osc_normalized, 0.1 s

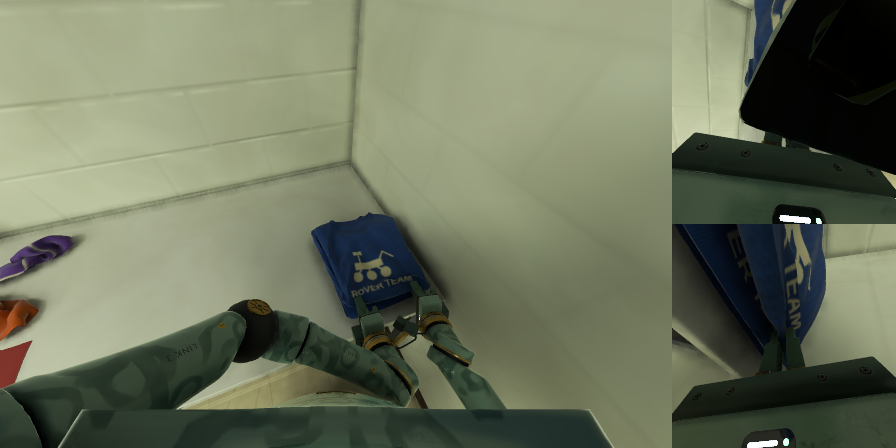R 407 -229 860, 91 4 -41, 40 15 90, 7. L 355 -64 870, 88 22 -42, -39 -15 -91, 7. Base. Head 0 49. Camera 114 0 1473, 66 0 -75, 0 -100 0

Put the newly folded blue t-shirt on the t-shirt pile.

[-0.011, -0.005, -0.009, 0.004, -0.010, 0.004, 0.92, -0.010, -0.004, -0.007, 0.003, -0.006, 0.001, 0.88, 0.000, 0.000, 0.000, 0.000, 0.000]
